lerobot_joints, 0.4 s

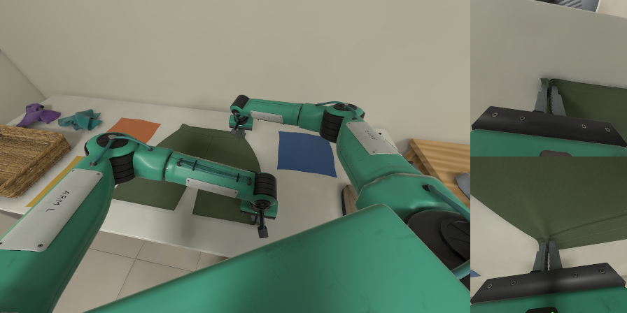R joints 74 32 -90 69 -114 71 -109, 754 -264 17, 23 -12 -97, 48 88 1, 5. L joints 79 -10 -110 103 75 -76 86, 318 -166 14, 0 0 -100, 50 87 0, 7. Torso joints 642. Base. Head -18 50. Camera 128 -26 629, 61 -20 -77, -31 -95 0
{"right_j1.pos": 74.2, "right_j2.pos": 31.8, "right_j3.pos": -90.3, "right_j4.pos": 68.7, "right_j5.pos": -114.0, "right_j6.pos": 71.3, "right_j7.pos": -109.2, "right_grip.pos": 4, "left_j1.pos": 79.1, "left_j2.pos": -9.7, "left_j3.pos": -109.5, "left_j4.pos": 102.6, "left_j5.pos": 74.9, "left_j6.pos": -75.6, "left_j7.pos": 86.2, "left_grip.pos": 6, "t1.pos": 642.1, "forward.pos": 0.0, "left.pos": 0.0, "turn_left.pos": 0.0, "pan.pos": -18.0, "tilt.pos": 49.9}

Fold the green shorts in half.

{"right_j1.pos": 74.1, "right_j2.pos": 31.0, "right_j3.pos": -90.3, "right_j4.pos": 67.7, "right_j5.pos": -114.0, "right_j6.pos": 71.1, "right_j7.pos": -109.4, "right_grip.pos": 4, "left_j1.pos": 79.3, "left_j2.pos": -9.3, "left_j3.pos": -110.1, "left_j4.pos": 102.6, "left_j5.pos": 75.0, "left_j6.pos": -75.0, "left_j7.pos": 86.0, "left_grip.pos": 7, "t1.pos": 642.5, "forward.pos": 0.0, "left.pos": 0.2, "turn_left.pos": 0.0, "pan.pos": -18.0, "tilt.pos": 49.9}
